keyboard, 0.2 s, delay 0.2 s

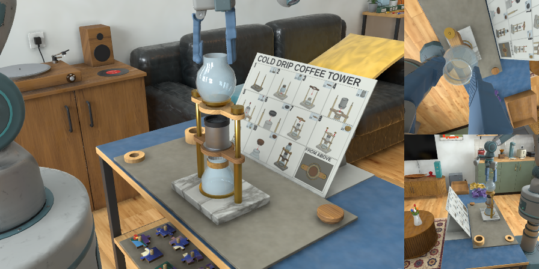R 45 195 870, 5 100 -1, 100 -5 -8, 51. Base. Camera 542, -2 39 92, 100 4 0

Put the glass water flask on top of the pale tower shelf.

> a1 f3 s1 x8
